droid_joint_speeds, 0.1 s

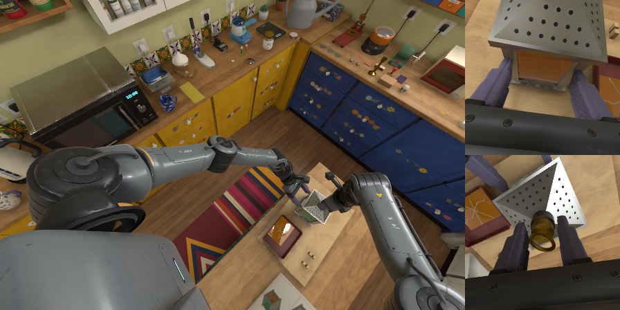R joints 80 -1 -122 45 -60 15 -122, 589 -74 202, 0 0 -100, 99 -10 0, 39. L joints 48 9 -82 32 -29 27 -151, 574 -8 103, 19 -77 -61, -97 -24 0, 74. Torso joints 787. Base. Camera 195 50 958, 25 35 -90, 81 -58 0

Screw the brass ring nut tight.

[0.04, -0.03, -0.13, 0.01, 0.07, 0.10, -0.36, 1.00, 0.00, -0.01, 0.00, -0.01, 0.00, 0.01, 0.00, 0.21, 0.000, 0.000, 0.000, 0.00]
